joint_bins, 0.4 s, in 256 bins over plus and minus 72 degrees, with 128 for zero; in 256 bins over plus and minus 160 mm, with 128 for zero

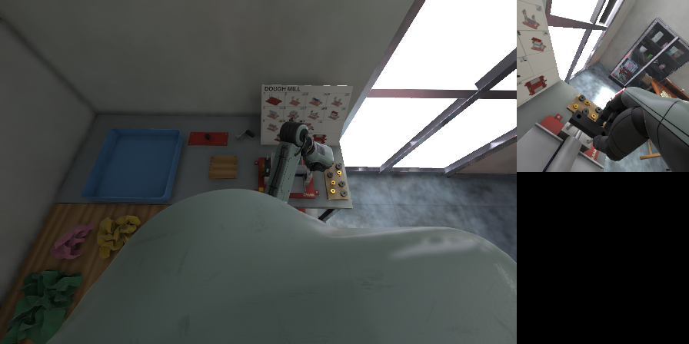R joints 38 10 112 -36 -107 58, 386 -374 979, 1 1 -100, -36 -93 -1, 17, tips 19 38 148, 30 74 150, 7 74 149, -14 51 67. Torso joints 739. Base. Camera 90 -22 1699, 43 -15 -89, -34 -94 0

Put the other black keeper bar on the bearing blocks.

128 128 128 128 128 128 6 128 128 128 128 128 128 128 128 128 128 128 128 128 128 128 128
